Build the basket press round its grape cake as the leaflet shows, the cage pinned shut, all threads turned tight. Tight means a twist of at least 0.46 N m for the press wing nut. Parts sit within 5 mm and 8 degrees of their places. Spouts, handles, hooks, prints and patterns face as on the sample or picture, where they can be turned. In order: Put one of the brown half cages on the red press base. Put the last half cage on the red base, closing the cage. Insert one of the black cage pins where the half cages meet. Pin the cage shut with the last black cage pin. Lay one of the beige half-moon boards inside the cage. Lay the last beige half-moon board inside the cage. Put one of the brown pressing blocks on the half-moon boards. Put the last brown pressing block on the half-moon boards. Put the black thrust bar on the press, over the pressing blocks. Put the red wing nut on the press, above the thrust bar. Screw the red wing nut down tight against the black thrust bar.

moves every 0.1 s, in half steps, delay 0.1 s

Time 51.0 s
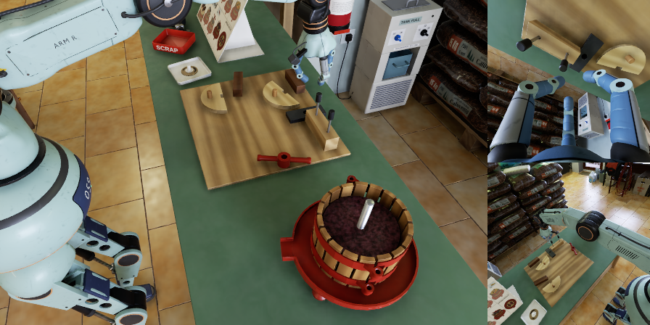C548 R548642453517599504474500597040t500484646i529517647m471517646e460564414

hold
hold
hold
hold
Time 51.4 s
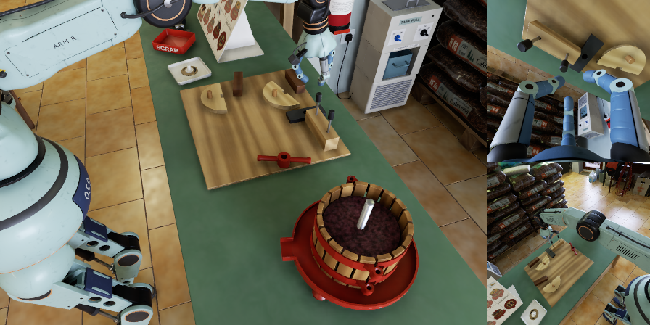C548 R548641453517599504474500597040t500484646i529517647m471517646e460564413

hold
R502500493t500491501i492495500m507496501
R506502488
R507502485t500492500
R507500485500502500500
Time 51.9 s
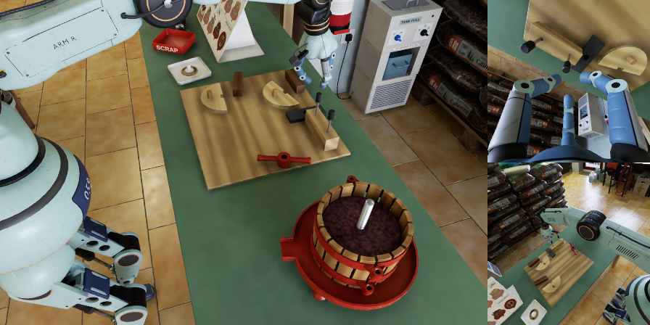C548 R548642451516599504474500597036t500477647i523514647m476514647e460564413

R504500492i499499500
hold
R500500500
hold
hold
